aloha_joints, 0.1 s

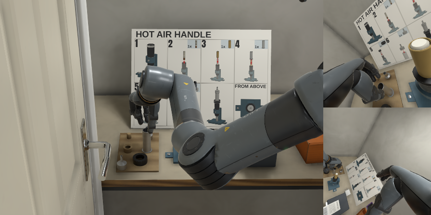R joints 91 59 -53 107 -105 95 -115, 504 -38 475, 0 0 -100, 100 0 0, 96, tips 17 -13 122, 29 106 123, 6 107 125, -18 107 121. L joints 30 41 -36 83 35 -51 24, 682 248 98, 4 0 -100, -98 19 -4, 31, tips 17 -23 124, 26 -70 124, 6 -70 125, -13 -40 67. Torso joints 765. Camera -388 891 909, 72 -46 -52, -54 -84 -1
[0.532, 0.712, -0.634, 1.441, 0.618, -0.886, 0.422, 0.33, 0.017, -0.023, 0.124, 0.026, -0.070, 0.124, 0.006, -0.070, 0.125, -0.013, -0.040, 0.067, 1.596, 1.028, -0.931, 1.861, -1.838, 1.662, -2.011, 1.00, 0.017, -0.013, 0.122, 0.029, 0.106, 0.123, 0.006, 0.107, 0.125, -0.018, 0.107, 0.121, 0.765]

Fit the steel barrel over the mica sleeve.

[0.515, 0.691, -0.644, 1.400, 0.599, -0.832, 0.415, 0.32, 0.017, -0.023, 0.124, 0.026, -0.070, 0.124, 0.006, -0.070, 0.125, -0.013, -0.040, 0.067, 1.596, 1.028, -0.931, 1.861, -1.838, 1.662, -2.011, 1.00, 0.017, -0.013, 0.122, 0.029, 0.106, 0.124, 0.006, 0.107, 0.125, -0.018, 0.107, 0.121, 0.765]
